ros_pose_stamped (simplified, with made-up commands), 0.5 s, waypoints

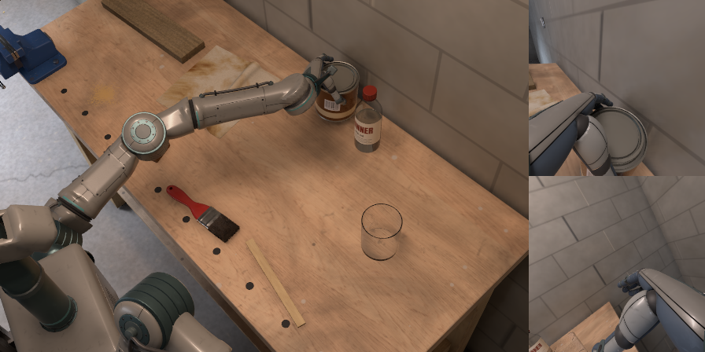R 480 -375 250, 59 75 -30, 80 -58 15, 93, tips 15 -10 122, 21 103 119, 4 105 123, -13 105 119, -28 101 98. L 839 304 117, 71 -13 -70, -20 -98 -2, 93, tips -6 10 115, 21 -115 112, 2 -103 121, -15 -103 118, -29 -112 91. Camera 265 -585 1253, 20 54 -82, 87 -48 -11
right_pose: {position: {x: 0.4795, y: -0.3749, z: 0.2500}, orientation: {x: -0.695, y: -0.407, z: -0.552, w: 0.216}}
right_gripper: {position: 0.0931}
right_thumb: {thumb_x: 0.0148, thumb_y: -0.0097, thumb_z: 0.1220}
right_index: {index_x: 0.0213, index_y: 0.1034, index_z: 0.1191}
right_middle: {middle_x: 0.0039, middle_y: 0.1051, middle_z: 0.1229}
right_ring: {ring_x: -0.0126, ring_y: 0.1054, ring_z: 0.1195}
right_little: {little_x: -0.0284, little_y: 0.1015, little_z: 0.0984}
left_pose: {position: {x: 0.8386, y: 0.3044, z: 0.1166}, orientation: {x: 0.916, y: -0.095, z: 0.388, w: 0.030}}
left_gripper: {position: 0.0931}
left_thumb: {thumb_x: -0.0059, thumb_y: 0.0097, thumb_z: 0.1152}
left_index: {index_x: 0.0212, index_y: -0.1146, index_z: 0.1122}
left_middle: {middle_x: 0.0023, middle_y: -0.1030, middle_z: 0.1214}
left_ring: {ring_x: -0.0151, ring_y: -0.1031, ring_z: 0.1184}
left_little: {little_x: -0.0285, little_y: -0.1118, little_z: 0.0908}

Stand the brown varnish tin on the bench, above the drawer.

right_pose: {position: {x: 0.4780, y: -0.3751, z: 0.2504}, orientation: {x: -0.695, y: -0.407, z: -0.552, w: 0.215}}
left_pose: {position: {x: 0.8253, y: 0.3028, z: 0.1297}, orientation: {x: 0.916, y: -0.096, z: 0.388, w: 0.031}}
left_gripper: {position: 0.0890}
left_thumb: {thumb_x: -0.0101, thumb_y: -0.0099, thumb_z: 0.1158}
left_index: {index_x: 0.0212, index_y: -0.1152, index_z: 0.1123}
left_middle: {middle_x: 0.0037, middle_y: -0.0787, middle_z: 0.1213}
left_ring: {ring_x: -0.0132, ring_y: -0.0805, ring_z: 0.1214}
left_little: {little_x: -0.0281, little_y: -0.1120, little_z: 0.0905}
